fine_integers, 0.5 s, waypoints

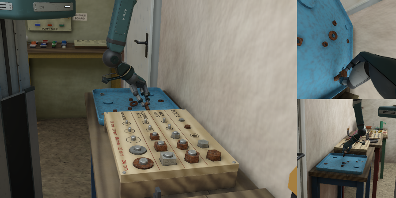R 400 281 68, 50 -15 -85, 20 98 -6, 10, tips 16 30 124, 15 65 125, 7 45 63. Base. Camera 817 -826 486, -32 89 -32, 93 36 5
39981,28108,6787,2422,25825,-1504,990,1578,2991,12404,1540,6500,12523,661,4463,6309,0,0,0

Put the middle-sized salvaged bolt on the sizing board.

40053,27990,9255,3228,25748,-930,0,1579,3490,12292,1637,5983,12403,660,4462,6439,21,0,3
